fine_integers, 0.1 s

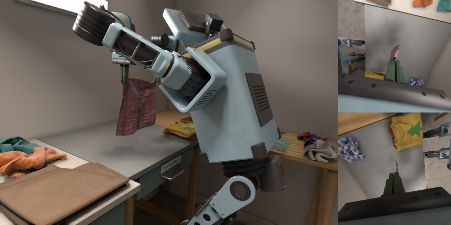R 396 -18 1130, -1 0 -100, -100 1 1, 2. L 394 227 1130, 0 0 -100, 100 0 0, 2. Base. Camera -325 909 1192, 55 -81 -19, -82 -57 7
39586,-1832,112986,22072,-22318,-103,173,39380,22698,112972,22224,22191,-35,180,0,0,0

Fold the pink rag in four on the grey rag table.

38807,-1043,112686,22051,-22266,-51,282,38587,23619,112772,22228,22205,-19,289,-1,15,-1
